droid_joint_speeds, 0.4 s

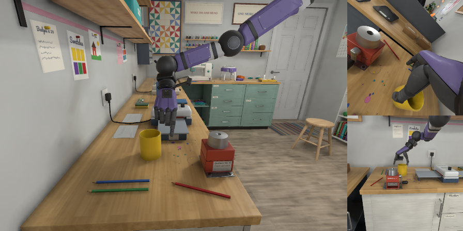R joints 96 46 33 -81 -52 -16, 140 -536 120, 1 2 -100, 100 -4 1, 57, tips 15 -4 122, 16 98 120, 6 36 87, -9 32 79, -18 32 71. Torso joints 535. Base. Camera 684 -563 353, -94 6 -33, 6 100 1

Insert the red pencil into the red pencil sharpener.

[-0.32, -0.28, 0.29, 0.42, 0.21, 0.30, 0.66, 0.000, 0.031, -0.034, 0.000, -0.030, -0.032, 0.000, 0.000, 0.000, 0.000, 0.000, 0.000, 0.000, 0.000, 0.000, 0.000, 0.001, 0.000, 0.000]
